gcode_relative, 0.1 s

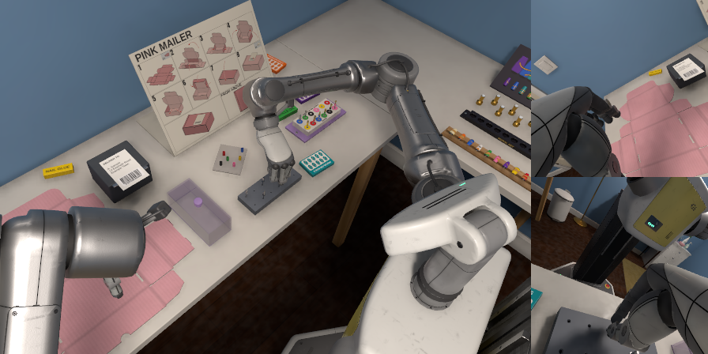R 468 -241 48, -9 9 -99, -85 51 12, 0, tips 17 41 134, 18 58 136, 7 47 77, -11 44 69. L 509 282 334, 0 0 -100, -100 0 0, 104, tips 9 10 133, 25 -112 135, 6 -113 135, -11 -113 131. Camera 143 417 977, 30 -54 -78, -82 -56 7

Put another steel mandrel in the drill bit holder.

T1 G91 G1 X0.0 Y0.0 Z4.1
T1 M100 (thumb) 0.2 -2.2 0.7
T1 M100 (index) -0.1 1.3 -0.1
T1 M100 (ring) 0.0 0.0 -1.2
